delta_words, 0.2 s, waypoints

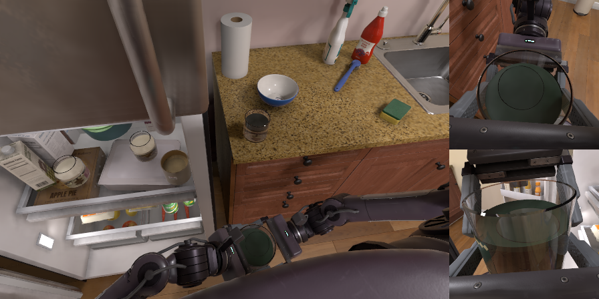R 73 688 159, -91 20 -37, -37 0 93, 109. L 76 648 161, 70 65 31, 41 0 -91, 103. Camera 819, 0 80 59, 100 0 0

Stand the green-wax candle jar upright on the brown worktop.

R right 0 tipaway 0 close 38 L up 2 near 1 tipaway 0 close 10
